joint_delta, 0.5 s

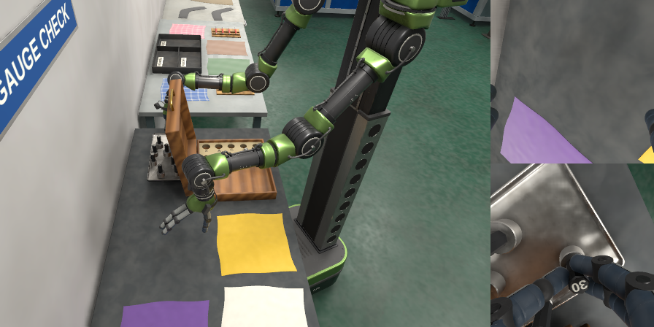R joints 24 18 74 34 -77 111, 580 -382 60, -4 -4 -100, -75 -66 6, 5, tips 0 -11 144, 12 7 145, -12 15 146. L joints 0 37 56 0 -104 0, 727 220 135, 48 0 -88, -88 0 -48, 126, tips 0 75 145, 12 -74 147, -12 -74 147. Torso joints 781. Base. Camera 919 875 1015, -38 -65 -66, -89 45 7

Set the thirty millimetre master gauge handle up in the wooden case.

R551488636504369528495t500511495i500494498m500487496 L500500501500500500500 B500500500
